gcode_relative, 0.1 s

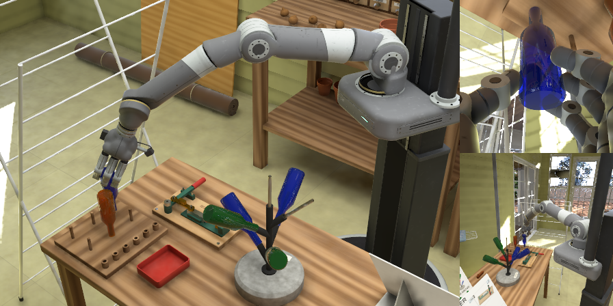R 873 -240 166, 38 -18 -91, 49 87 2, 39, tips 0 -27 174, 30 23 177, 0 35 179, -30 19 176. Base. Camera 1116 1429 1388, -30 -76 -58, -92 38 -3

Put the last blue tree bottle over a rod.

G91 G1 X0.0 Y0.1 Z6.2 A0.0 B0.0 C0.0 S24.5
M100 (thumb) 0.0 3.3 -1.4
M100 (index) 0.0 -1.6 -0.6
M100 (middle) 0.0 -1.6 -0.5
M100 (ring) 0.0 -1.4 -0.7
